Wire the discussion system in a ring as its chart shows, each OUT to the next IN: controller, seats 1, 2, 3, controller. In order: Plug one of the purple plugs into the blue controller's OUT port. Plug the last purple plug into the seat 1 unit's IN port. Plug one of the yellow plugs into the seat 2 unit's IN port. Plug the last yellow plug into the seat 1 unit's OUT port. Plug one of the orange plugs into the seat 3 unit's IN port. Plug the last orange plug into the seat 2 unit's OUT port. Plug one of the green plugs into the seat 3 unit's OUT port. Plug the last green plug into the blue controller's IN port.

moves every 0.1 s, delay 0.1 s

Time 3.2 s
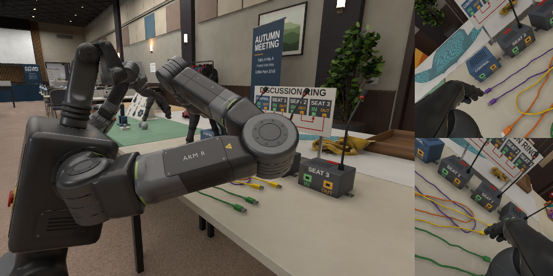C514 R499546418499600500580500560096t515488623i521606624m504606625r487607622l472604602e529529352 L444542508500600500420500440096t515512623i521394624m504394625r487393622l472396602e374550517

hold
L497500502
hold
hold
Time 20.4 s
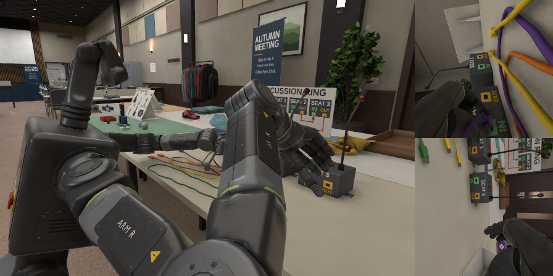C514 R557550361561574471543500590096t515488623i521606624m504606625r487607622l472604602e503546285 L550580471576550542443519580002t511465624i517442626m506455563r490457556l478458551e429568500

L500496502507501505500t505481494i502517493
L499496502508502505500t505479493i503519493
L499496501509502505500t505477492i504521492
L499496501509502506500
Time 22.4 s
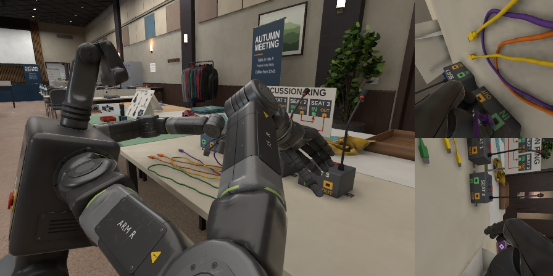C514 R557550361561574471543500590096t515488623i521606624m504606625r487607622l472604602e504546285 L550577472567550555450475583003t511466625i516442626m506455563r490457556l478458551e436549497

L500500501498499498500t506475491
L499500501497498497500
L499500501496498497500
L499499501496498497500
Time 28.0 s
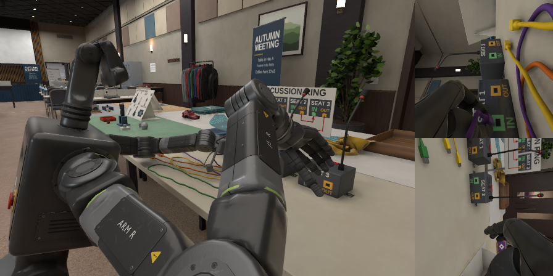C514 R557550361561574471543500590096t515488623i521606624m504606625r487607622l472604602e504546285 L549576472571549550431532565003t512466625i517442627m506455563r490457556l478458551e429572499

L485490494501507509500t504485496i501514495
L484490494501507510500
L483490493501508510500
L483489495501507510500t504484495i502515495
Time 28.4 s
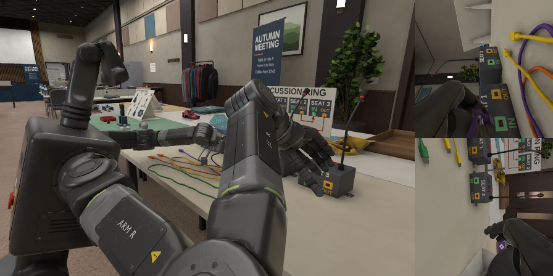C514 R557550361561574471543500590096t515488623i521606624m504606625r487607622l472604602e504546285 L545573470570555546434525571003t512466625i516442627m506455563r490457556l478458551e428564502

L480489498500505510500t504482494i502517494
L475489505500502510500t504484495i502515495
L470492517500496508500t504485496i502514496
L466495527500490506500e476489514
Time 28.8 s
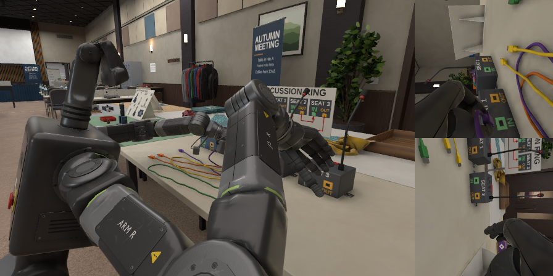C514 R557550361560574471543500590096t515488623i521606624m504606625r487607622l472604602e504546285 L537570470564564542436514575003t512466625i516442627m506455563r490457556l478458551e423553507

L465497535499485504500
L465497537499484503500t504484496i503516495
L466497537499484503500t504482495i503518494
L466498537500484503500t504480493i503520492
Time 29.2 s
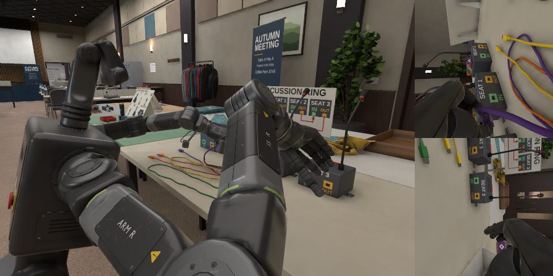C514 R557550361561574471543500590096t515488623i521606624m504606625r487607622l472604602e504546285 L525569481554567551425512565003t512466625i516441627m506455563r490457556l478458551e415552511

R499498500 L466498538500483503500t505478492i503522491
L467500538500482502500t504484495i502515495
L468501539499482502500t504485496i501514496e476497507
L470503539499482502500t505486496i497514495e478497506
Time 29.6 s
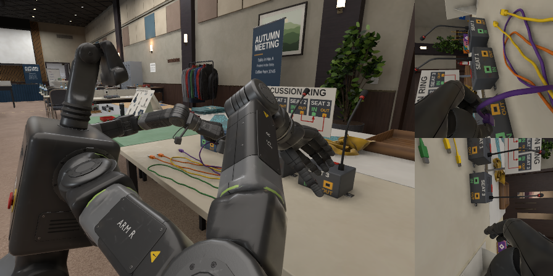C514 R557550361560574471543500590096t515488623i521606624m504606625r487607622l472604602e504546285 L511569497538569562411509544002t511465625i519442627m506455563r490457556l478458551e402552515

L472503539500482501500
L474505538500482501500
L476506538500482501500
L477507538500482500500
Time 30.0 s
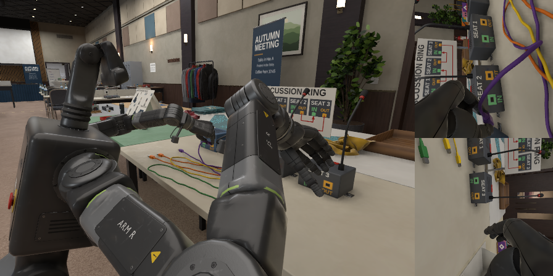C514 R557550361560574471543500590096t515488623i521606624m504606625r487607622l472604602e504546285 L500571512522570568403508523003t513466626i515441627m506455563r490457556l478458551e395552516

L478507538500482500500
L478508538500482500500
L479508537500482500500e492500501
L479508537500482500500
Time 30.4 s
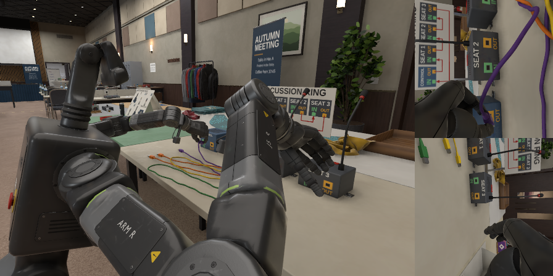C514 R557550361560574471543500590096t515488623i521606624m504606625r487607622l472604602e504546285 L493573525507571570400508503003t514466626i515441627m506455563r490457556l478458551e392553517

L479507537500482500500
L480507536500483501500
L482506532500485501500t502485495
L486505525500488500500
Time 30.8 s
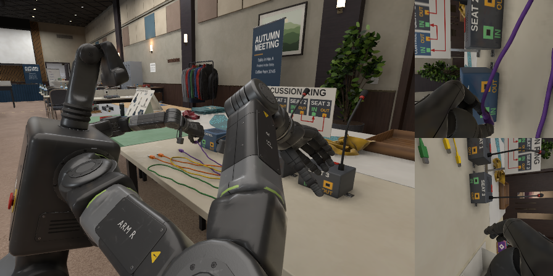C514 R557550361560574471543500590096t515488623i521606624m504606625r487607622l472604602e504546285 L483577540489571570403507477003t514466626i515441627m506455563r490457556l478458551e389554517

L491502514
L496500505
hold
hold
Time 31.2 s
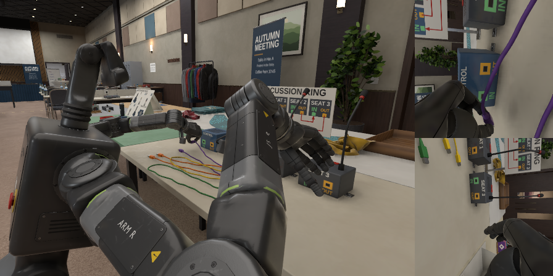C514 R557550361561574471543500590096t515488623i521606624m504606625r487607622l472604602e504546285 L480578545483571568405507469003t513466625i515441627m506455563r490457556l478458551e388554517

hold
Lt501485496
hold
hold
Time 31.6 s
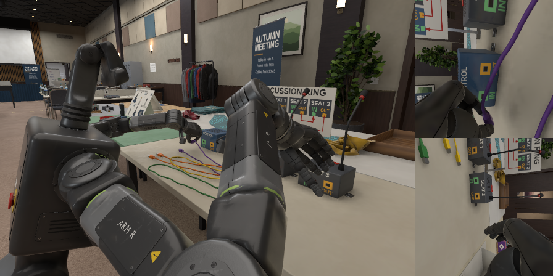C514 R557550361560574471543500590096t515488623i521606624m504606625r487607622l472604602e504546285 L480578545483571569405507469003t513466625i515441627m506455563r490457556l478458551e388554517

hold
hold
hold
hold
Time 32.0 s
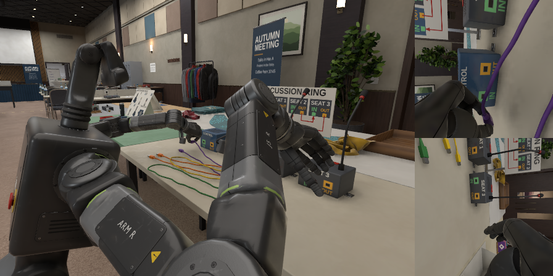C514 R557550361560574471543500590096t515488623i521606624m504606625r487607622l472604602e504546285 L481578545483571569405507469003t512466625i515442627m506455563r490457556l478458551e388554517

hold
L499505500
L499512500500500501500
L499517500
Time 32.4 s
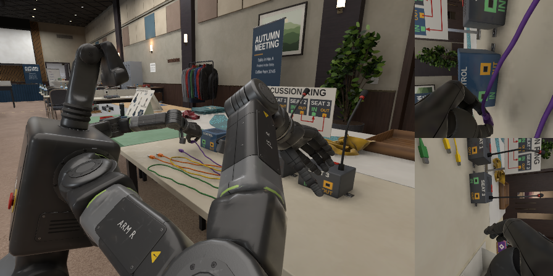C514 R557550361560574471543500590096t515488623i521606624m504606625r487607622l472604602e504546285 L481579545483571569405508469003t512466625i515442627m506455563r490457556l478458551e388554517

L499516500501500500500
L498515500501500500500
L498513500t502489497i502511497e499502499
L499508500t501496499i501504499
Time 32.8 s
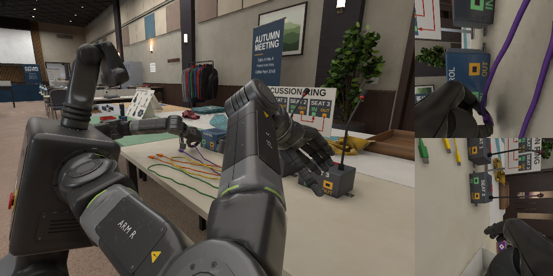C514 R557550361560574471543500590096t515488623i521606624m504606625r487607622l472604602e504546285 L480586545483570569405507469003t512466625i515442627m506455563r490457556l478458551e388557517

Lt500501500i500499500
Li500499500
Lt500502500i499498500
Lt500502500i499498500
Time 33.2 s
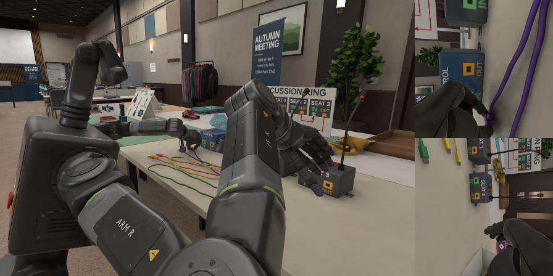C514 R557550361560574471543500590096t515488623i521606624m504606625r487607622l472604602e503546285 L481588545483570569405507469006t512468626i516440627m506454563r490457556l478458551e388557517

Lt501505499i499495499m500500502r500501501l500501501
Lt502507499i500492498m500502506r500501502
Lt502509499i500490499m500501504r500502506l501502505
Lt502506499i500493499m500501507r500501504l501501504
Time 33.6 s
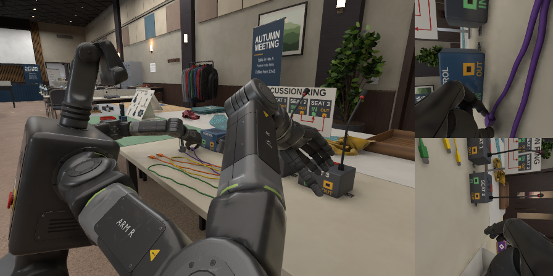C514 R557550361560574471543500590096t515488623i521606624m504606625r487607622l472604602e503546285 L481587545483570569405507469012t513472625i515436626m506455565r490458557l478459551e388557517

Lt501503500i500497500m500499504r500502507l501502504
Lt501500500r500501505l501502503
L499497500m500500502l501501503
L499490499m500500502r500500502
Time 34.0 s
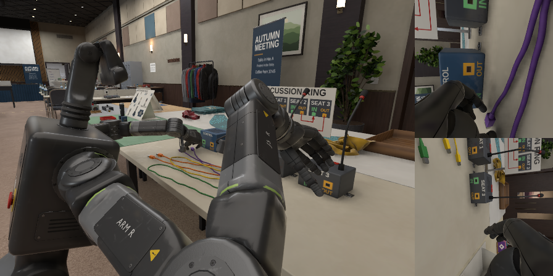C514 R557550361560574471543500590096t515488623i521606624m504606625r487607622l472604602e503546285 L481587545483570569405507469021t515477624i515429626m507455571r490460564l479462557e388557517

L500481498
L501478495m500500502l500499501
L502481494
hold
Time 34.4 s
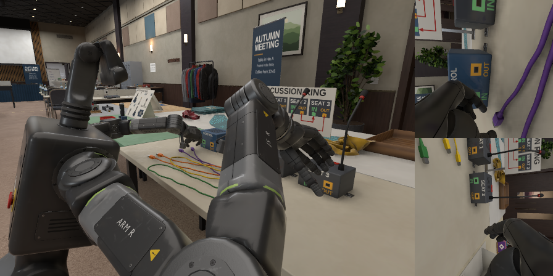C514 R557550361561574471543500590096t515488623i521606624m504606625r487607622l472604602e503546285 L481581544483570569405507469020t515477624i515429626m507456573r490460566l479461559e389555517

L500495498m500501501l500500501
hold
hold
L499502499500503500500
L498506499500507500500
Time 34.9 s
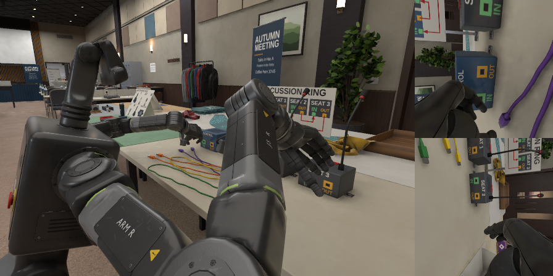C514 R557550361560574471543500590096t515488623i521606624m504606625r487607622l472604602e503546285 L481580543483570569405507469019t515477624i515429626m507457574r490460566l478461560e389555517

L497512499500509499500
L497516499500508499500
L498517499
L499516500499502500500
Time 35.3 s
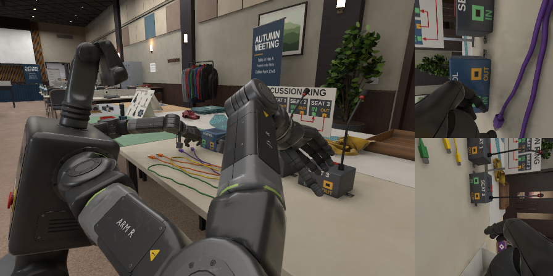C514 R557550361561574471543500590096t515488623i521606624m504606625r487607622l472604602e503546285 L481584543490570571403507478019t515477624i515429626m507457574r490460566l478461560e385556517

L499510500
L499504500
hold
Lt502497500i500503500
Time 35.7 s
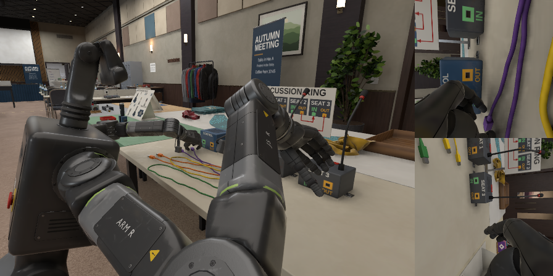C514 R557550361560574471543500590096t515488623i521606624m504606625r487607622l472604602e503546285 L481588543491571570402507480019t513476624i515429626m507457574r490460566l478461560e384558517

Lt502495500i500506500
hold
Lt502495500i500506500
Lt502495500i500506500
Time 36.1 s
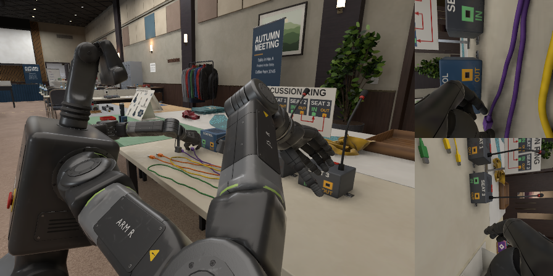C514 R557550361560574471543500590096t515488623i521606624m504606625r487607622l472604602e503546285 L481588543491571570402507480013t513474624i515434626m507457574r490460566l478461560e384558517

Lt502495500i500506500
Lt502495500i500506500
Lt502495500i501506500
Lt502494500i501506500
